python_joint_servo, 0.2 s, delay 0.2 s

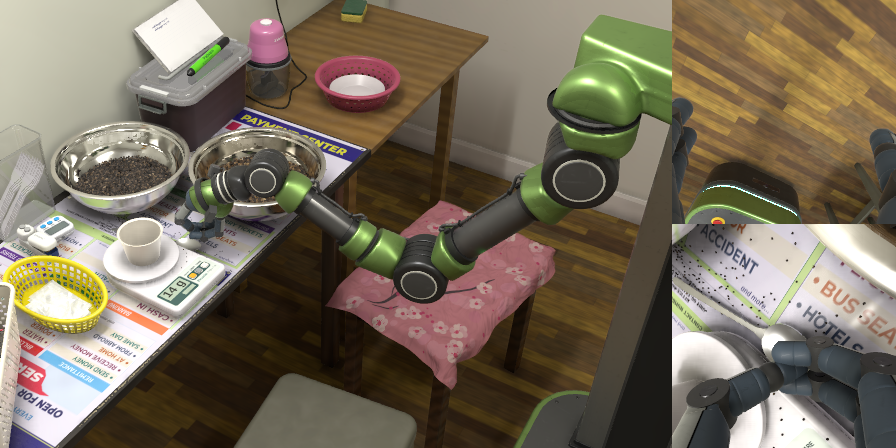R joints 75 33 90 15 -60 151, 279 -896 779, 6 -46 -89, -62 68 -39, 0, tips 0 8 135, 12 1 130, -12 1 131. L joints 6 37 54 39 -76 105, 718 221 561, 3 -1 -100, 45 -89 2, 126, tips 0 75 145, 12 -74 147, -12 -74 147. Torso joints 348. Camera 1275 26 1881, -67 -40 -63, -52 85 1
right.servo_j([1.308, 0.572, 1.579, 0.257, -1.045, 2.633])
right.gripper.move(0.000)
right.move_thumb(0.000, 0.008, 0.135)
right.move_index(0.012, 0.001, 0.130)
right.move_middle(-0.012, 0.001, 0.131)
left.servo_j([0.111, 0.651, 0.940, 0.682, -1.332, 1.841])
left.gripper.move(0.126)
left.move_thumb(0.000, 0.075, 0.145)
left.move_index(0.012, -0.074, 0.147)
left.move_middle(-0.012, -0.074, 0.147)
torso.move(0.348)

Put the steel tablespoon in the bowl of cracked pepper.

right.servo_j([1.260, 0.659, 1.556, 0.029, -1.346, 2.782])
right.gripper.move(0.015)
right.move_thumb(0.000, -0.016, 0.145)
right.move_index(0.012, 0.016, 0.139)
right.move_middle(-0.012, 0.015, 0.139)
